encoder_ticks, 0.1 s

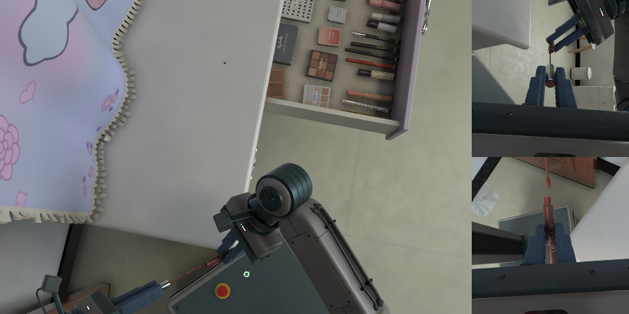R joints -17 -8 111 34 -105 -78, 298 -59 828, -18 65 -74, 96 -4 -26, 12. L joints -15 4 108 69 -98 158, 319 78 884, -13 -89 -43, -42 -34 84, 12. Torso joints 873. Camera 330 -101 1657, 13 -9 -99, -56 -83 0
1858,1952,3306,2431,856,1158,12,1879,2096,3281,2831,935,3850,12,873

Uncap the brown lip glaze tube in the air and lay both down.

1863,1993,3307,2459,872,1184,0,1858,2102,3269,2848,1079,3664,0,873
